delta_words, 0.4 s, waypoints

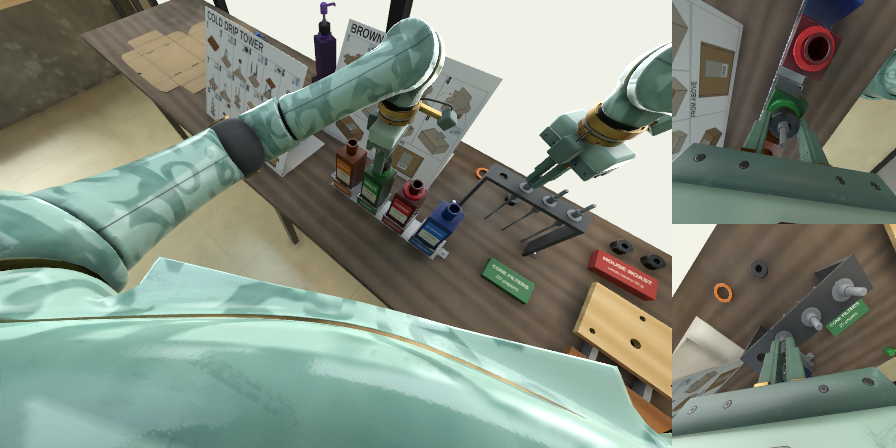R 415 377 283, 0 100 0, 30 0 -95, 7. L 105 391 344, 0 100 1, -53 1 -85, 37. Base. Camera 569, 0 90 43, 100 0 0

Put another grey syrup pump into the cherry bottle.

R right 0 close 1 L down 1 near 1 ccw 3 open 11 B500500500
